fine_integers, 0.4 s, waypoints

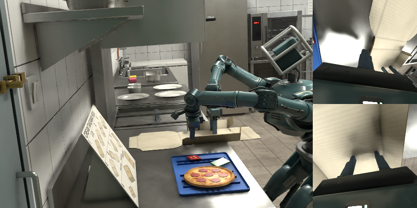R 411 -50 15, 1 0 -100, 1 -100 0, 56. L 550 160 59, 0 -37 -93, 1 -93 37, 0. Base. Camera 768 1796 575, -4 -98 -21, -100 5 -7
41114,-5039,1485,31414,109,93,5582,55017,16002,5947,27640,99,42,0,0,0,0

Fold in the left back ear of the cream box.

41049,-5005,633,31428,83,-5,5583,57263,11879,3205,27659,118,124,0,1,-16,-4
